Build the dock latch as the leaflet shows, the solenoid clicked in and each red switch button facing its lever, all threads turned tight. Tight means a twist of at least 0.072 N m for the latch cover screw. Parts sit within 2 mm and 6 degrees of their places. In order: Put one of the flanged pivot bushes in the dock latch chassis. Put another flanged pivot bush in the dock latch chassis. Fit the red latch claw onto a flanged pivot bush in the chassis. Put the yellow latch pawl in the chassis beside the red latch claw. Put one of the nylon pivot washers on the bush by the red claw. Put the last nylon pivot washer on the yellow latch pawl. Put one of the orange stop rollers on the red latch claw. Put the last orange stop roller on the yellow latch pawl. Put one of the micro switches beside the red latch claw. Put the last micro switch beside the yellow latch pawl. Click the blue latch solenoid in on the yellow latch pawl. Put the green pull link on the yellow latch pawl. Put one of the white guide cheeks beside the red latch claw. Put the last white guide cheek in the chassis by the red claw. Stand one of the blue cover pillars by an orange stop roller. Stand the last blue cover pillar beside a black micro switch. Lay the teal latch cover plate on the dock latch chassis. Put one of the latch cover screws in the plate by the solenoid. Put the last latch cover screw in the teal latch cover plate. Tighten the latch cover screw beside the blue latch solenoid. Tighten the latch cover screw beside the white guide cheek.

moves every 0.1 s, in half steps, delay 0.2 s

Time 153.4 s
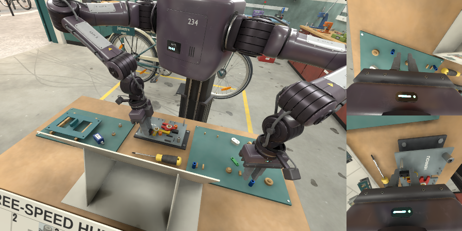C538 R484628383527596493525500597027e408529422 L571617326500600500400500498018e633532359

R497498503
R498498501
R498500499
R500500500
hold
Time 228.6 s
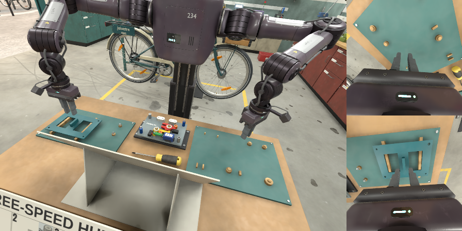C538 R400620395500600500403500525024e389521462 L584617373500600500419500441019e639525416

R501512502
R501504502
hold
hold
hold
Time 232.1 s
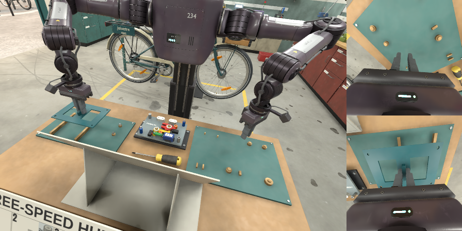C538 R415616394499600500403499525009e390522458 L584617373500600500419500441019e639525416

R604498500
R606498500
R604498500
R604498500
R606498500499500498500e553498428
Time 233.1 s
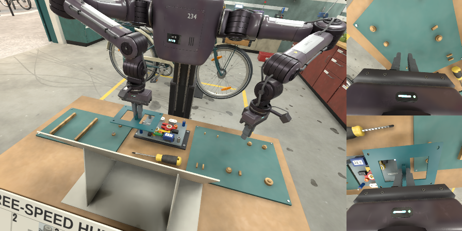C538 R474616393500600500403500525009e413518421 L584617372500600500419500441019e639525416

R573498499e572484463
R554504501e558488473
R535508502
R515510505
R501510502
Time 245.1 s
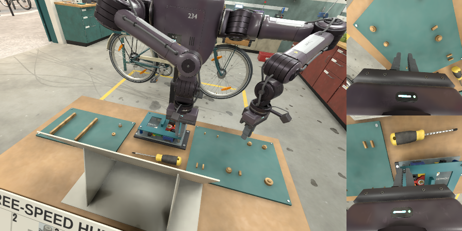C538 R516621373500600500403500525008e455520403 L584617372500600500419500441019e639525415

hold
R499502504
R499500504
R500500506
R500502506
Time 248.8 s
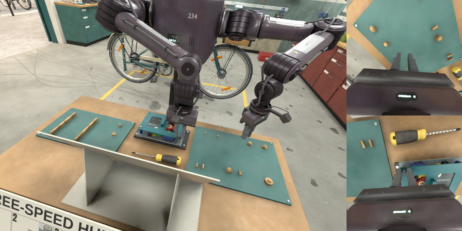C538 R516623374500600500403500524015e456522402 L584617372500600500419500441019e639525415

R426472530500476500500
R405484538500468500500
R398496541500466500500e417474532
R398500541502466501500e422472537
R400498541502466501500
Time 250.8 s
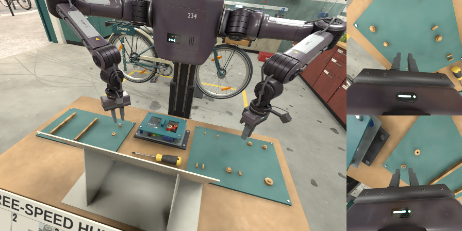C538 R448629400500600500416500446023e398522439 L584617372500600500419500441019e639525415

hold
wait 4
R501510502
R501518502e502518494
R501522502e502524494
R501522504e501524496
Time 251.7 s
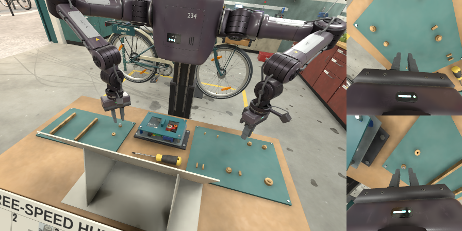C538 R448630400500600500416500446023e398522439 L584617372500600500419500441019e639525415

R499518504e501520496
R499510502e501512498
R499504502e501504496
Re504498495
hold
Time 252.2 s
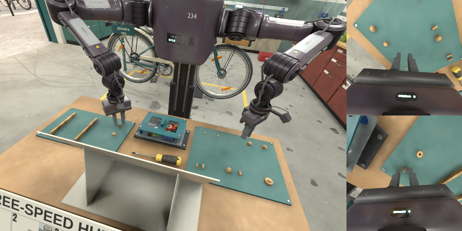C538 R448635400500600500416500446023e398527439 L584617372500600500419500441019e639525415

R499498502500500500484
R499498502
hold
hold
hold
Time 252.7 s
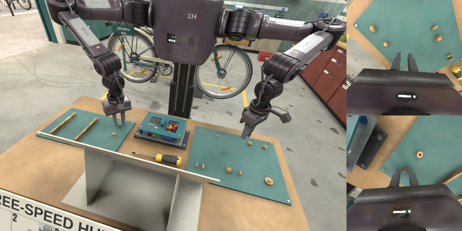C538 R448635400500600500416500446023e398527438 L584617372500600500419500441019e639525416

hold
hold
R499498502500500500497
hold
hold
hold
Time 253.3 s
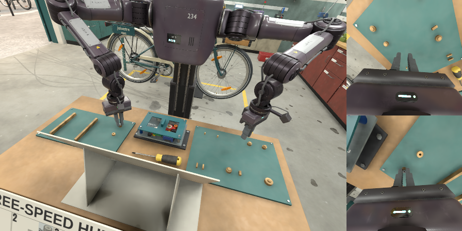C538 R448635400500600500416500446008e398527438 L584617372500600500419500441019e639525416

R499488502 L489494503500490500497
R499474502 L474490503500478500500
R499454502 L455490503500462500500
R499436502 L440494505500448500500
R499424504500498500500 L430498504500440500500
R503420505500492500500 L425498505500436500500
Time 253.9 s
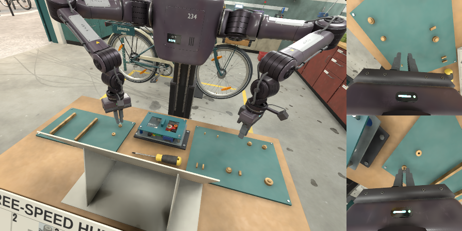C538 R449630400500600500416500446008e398525440 L578616372500600500431500428016e636523411

R517440507500468500500 L424498504500434500500
R530468511500444500500 L426498503500432500500e442486441
R538488513500434500500 L428498504499432502500e439488446
R540496514500430500500 L428498504499432502500
R540500514500430500500 L428500504500432500500
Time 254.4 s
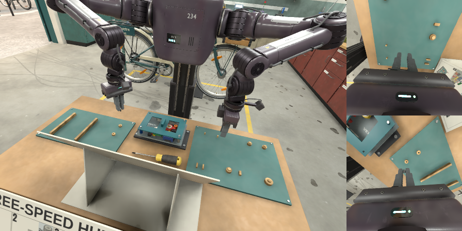C538 R452613401500600500431500428008e397517442 L558616373501600500484500401016e623519395

R538500513500430500500 L426500503500434500500
R538500513500430500500e524490470 L424498504499434502500
R540498514500430500500e526486470 L425498505499432502500e431500467
R540498514500430500500e526488470 L430498504500434500500e425486471
R538498513501430498500e528488471 L432498503500436500500e429490479
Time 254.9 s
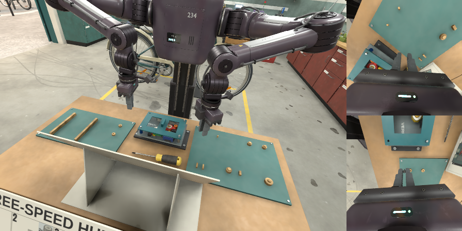C538 R463613404500600500492500400008e402514434 L537616373500600500547500412016e605520382

R537500515501430498500e528492471 L439500503500444500500e442504485
R540498514500430500500 L449502504500454500500e452512486
R540498514500432500500 L466508502499466502500e465512492
R540500514500434500500 L480514503499478502500e475514494
R536502513500438500500 L491514503
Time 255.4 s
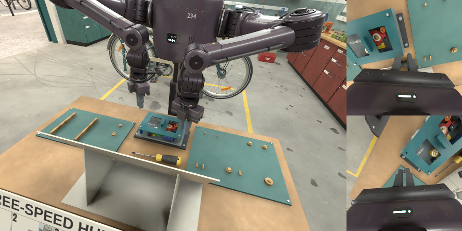C538 R473613408500600500556500417008e410511426 L519616373501600500586499450016e587519376

R530508511500448500500 L499510502500498500500
R519520508500468500500 L502506501
R509530505500484500500
R504524501
R499514502
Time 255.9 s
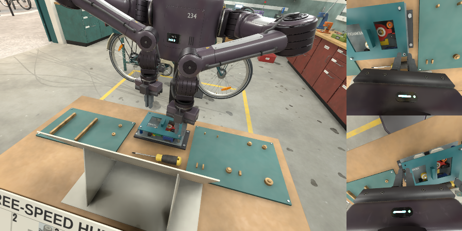C538 R482615410500600500590500456008e418511419 L517619373500600500591500459016e584522375

R499506502
hold
hold
hold
hold
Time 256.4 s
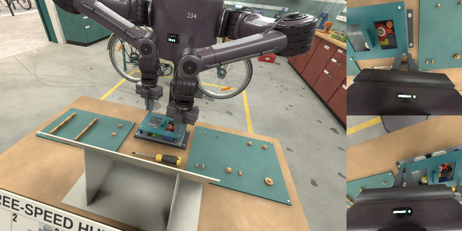C538 R482619410500600500591500458008e419513418 L517619373500600500591500458016e584522375

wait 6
R503506503
R503512503
R501510502
R502506501
R501504502
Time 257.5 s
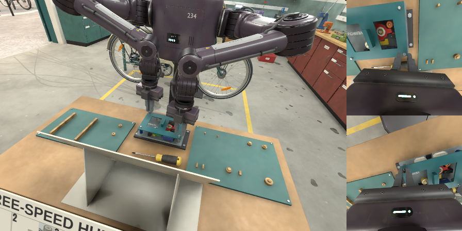C538 R482621410500600500591500458008e419514417 L517619373500600500591500458016e584522375

hold
hold
hold
R499502502
R499504502
R501506502
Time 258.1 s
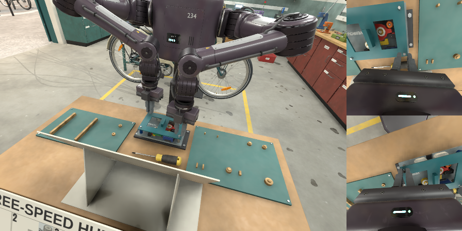C538 R482622410500600500591500458008e420515417 L517619373500600500591500458016e584522375

R501506502
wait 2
R501504502
R501500502
R502500501
R500502500
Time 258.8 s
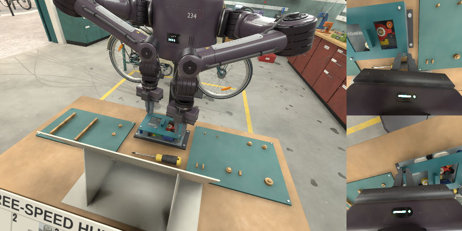C538 R482622410500600500591500458008e420515417 L517619373500600500591500458016e584522375

R501502502
hold
R503498505
hold
R501498504500498500500
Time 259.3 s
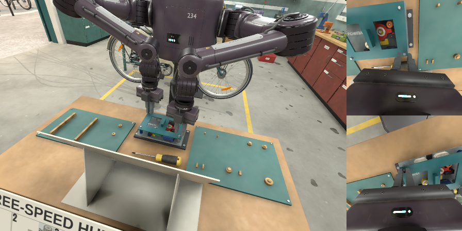C538 R483622410500600500591500458008e420515417 L517619373500600500591500458016e584522375

hold
R499498504
hold
hold
R499500502
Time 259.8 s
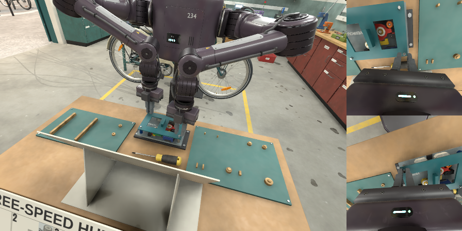C538 R482622410500600500591500459008e420515417 L517619373500600500591500458016e584522375

hold
hold
R501500502
hold
R501502502
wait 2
R501500504
hold
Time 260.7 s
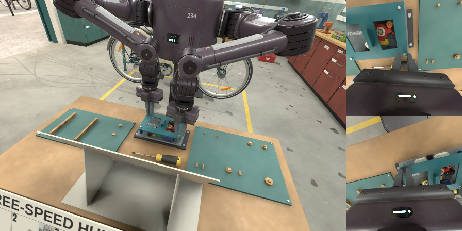C538 R482623410500600500591500459008e420516417 L517619373500600500591500458016e584522375

hold
L501506502
L499514502
L499514502
L499510502
L501506502
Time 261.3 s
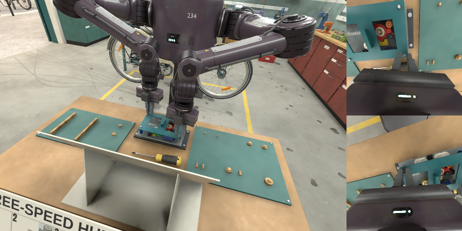C538 R482623410500600500591500459008e420516417 L517621373500600500591500458016e584523375

hold
hold
L499498502500500500491
hold
hold
hold
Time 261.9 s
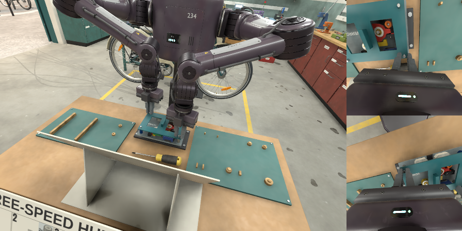C538 R482623410500600500591500459008e420516417 L517623373500600500591500458016e583524375

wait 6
L501498504
hold
hold
R501500502500550500500 L501498504499550502500
R501500502500598500500 L501498504499598502500e489478501
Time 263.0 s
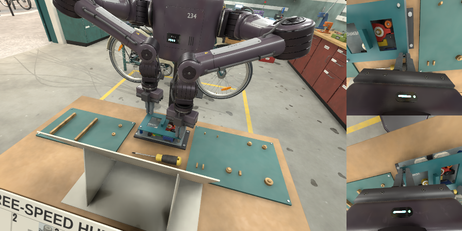C538 R482623410500600500591500459008e420516417 L517623373500600500591500458008e583524375

R501500502500616500500 L501498504500614500500
R501500502500618500500 L501498504500616500500
R501500502500616500500e490520505 L501498504500616500500e485474502
R501500502500616500500 L501498504500616500500
R501500502500616500500 L501500504500616500500e482472503
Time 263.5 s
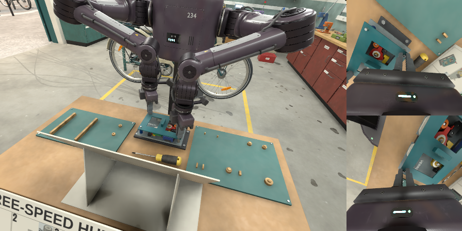C538 R482623410500600500522500402008e418521417 L517623373499600500522500403008e582519375

R501500502498616499500 L501500504498616499500
R501500502498614499500 L501500504498616499500
R501500502500616500500e498502501 L501500504500616500500e477472506
R499500502500616500500e505488497 L499500504500616500500
R500500500500616500500 L499500502500616500500e489492501
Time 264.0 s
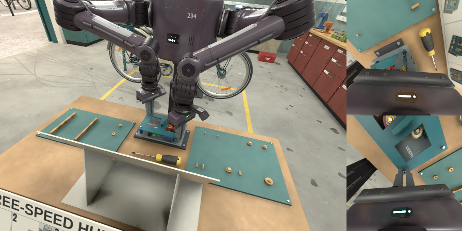C538 R482623410500600500423500437008e415526419 L517623373500600500422500437008e578511376

R500500500500616500500e498504501 L499500502500614500500e501506498
R500500500500616500500e502496499 L499500502500614500500e501506498
R499500502500616500500 L499500502500616500500e501506498
R499500502500616500500 L499500504502616501500
R499500502500614500500e502494499 L499500504502614501500e498500499
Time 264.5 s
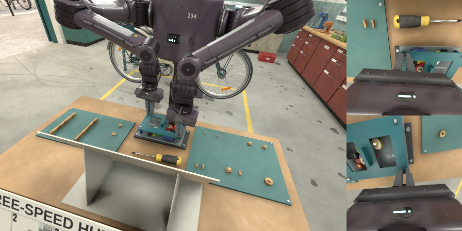C538 R483623410500600500409500541008e416525418 L517623373500600500409500541008e575507377

R499500502500616500500 L499500504500616500500e496502499
R499500502499616502500 L499500504499616502500e501506498
R499500502499616502500e502496499 L499500504499616502500e502504499
R498500501500616500500e502490499 L499500504500616500500e498504499
R498500501500616500500 L499500504500616500500e501506498
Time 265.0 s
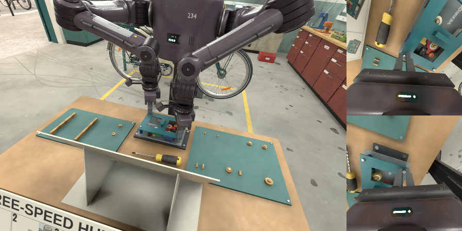C538 R483623410500600500496500600008e415527419 L517623373500600500496500600008e575507377

R498500501500614500500e498504501 L498500506502614501500e498502499
R499500504500614500500e502494499 L498500506502614501500
R499500504500616500500 L498500506500616500500
R499500504500608500500e498514501 L498500506500608500500
R499500504500568500500 L498500506500568500500
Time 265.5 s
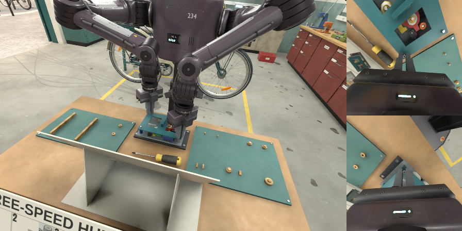C538 R483623410500600500587500549008e416525419 L517623373500600500587500549008e574505378

hold
hold
hold
R499500504500500500507 L498500506502500501507
hold
hold
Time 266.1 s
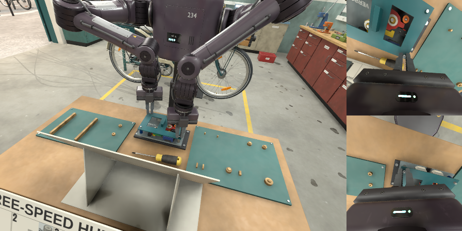C538 R482623410500600500600500510008e415527419 L517623373500600499600500509008e571501379

hold
hold
L499498502
R502498501500472500500 L502498501500472500500
R502498501500426500500 L502498501500426500500
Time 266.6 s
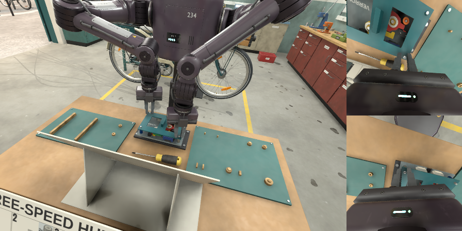C538 R482623410500600500600500509015e415527419 L516623374500600500600500509015e571501379

R502498501500396500500e510482495 L502500501500394500500
R502498501499386502500 L502498501500386500500
R501498502500384500500e510478495 L502498501500386500500
R501498502500384500500 L501498502500384500500
R499498502498386499500 L499500502501384498500
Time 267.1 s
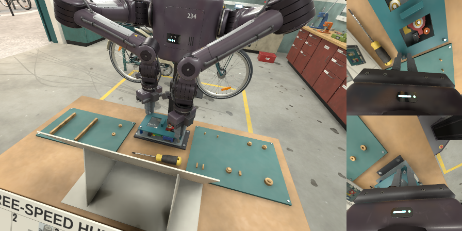C538 R482623410500600500561500579015e416524418 L517623373500600500562500579015e575507377

R499500502500386500500e509478497 L499500502501386498500
R500498500500384500500 L499498502500386500500
R501498502500384500500 L501498502498384499500e509524497
R503498503500386500500 L501500502500384500500
R501498502500384500500e514474496 L501500502500384500500
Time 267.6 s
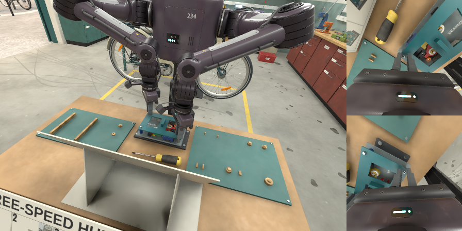C538 R482623410500600500457500590015e419518417 L516623373500600501457500590015e580516376

R499500502500384500500 L501498502500384500500
R499498502498384499500 L499498502500386500500
R501498502500384500500e518474497 L499500502500386500500e503522497
R501500502500384500500 L499498502501384498500
R502498501500386500500 L502498501500384500500
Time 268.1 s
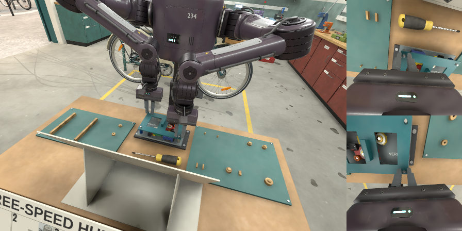C538 R482623410500600500400500502015e422511416 L517623374499600501400499502015e584524375

R499498502500386500500 L501500502500384500500e500502500
R499498502500384500500e502492501 L501500502500386500500
R499500502501384498500 L499498502500386500500e498506501
R499500502500386500500e493504502 L499498502501384498500e495498496
R499498502500386500500 L499498502501384498500e494500498
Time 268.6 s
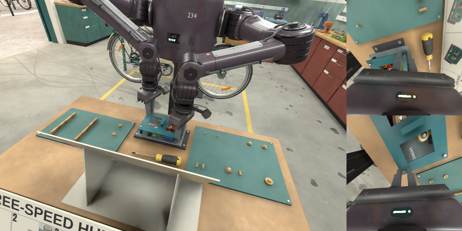C538 R482623410500600500454500411015e426506415 L517623373499600500453500412015e585527375

R501498502500386500500e504494499 L499498502500384500500e494494498
R502498501500384500500e494506500 L501500502500386500500
R501498502500384500500 L501498502500386500500
R499500502500384500500 L501500502500384500500e502522499
R499498502500410500492 L501500502500410500492
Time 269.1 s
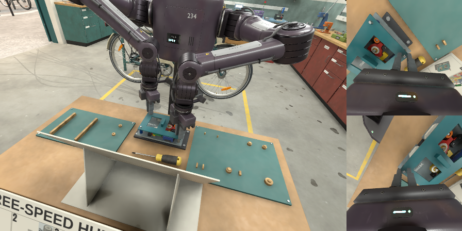C538 R482623410500600500558500419015e426506416 L517623373500600500558500419015e585527375

R501498502500458500500 L499498502500458500500
L499498502500490500500
hold
R499500502
R499500502500500500500
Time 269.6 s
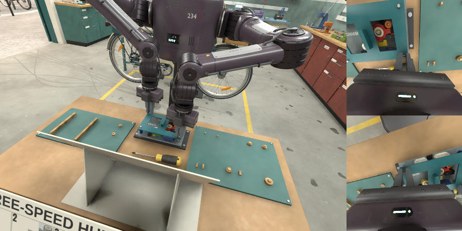C538 R482623410500600500591500458008e428503416 L517623373500600500591500459008e586530375

L499498502500500500497
hold
hold
R499500502500550500500 L499498502500550500500
R499500502500598500500 L499498504500598500500e490480499
R499500502500614500500 L499498504500614500500
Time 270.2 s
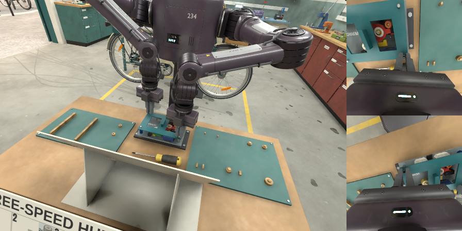C538 R482623410500600500589500454008e428503416 L517623373500600500589500454008e586530375

R499500502500616500500 L499498504500616500500
R499500502500616500500e485524502 L499498504499616502500e491476502
R499500502498614499500 L499498504499616502500
R499500502498616501500 L499498504500616500500
R499500502500616500500 L499498504500614500500e483474501
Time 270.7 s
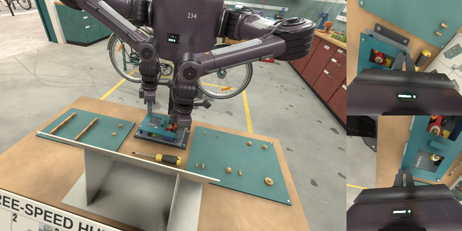C538 R482623410500600500500500400008e423509416 L517623373500600500500500400008e584524375

R499500502500616500500 L499500504500616500500
R499500502500616500500e489520503 L499500504500616500500
R499500502500614500500 L499500504500616500500
R499500502500616500500 L499500504500616500500e480474503
R499500502500616500500 L499500504500614500500
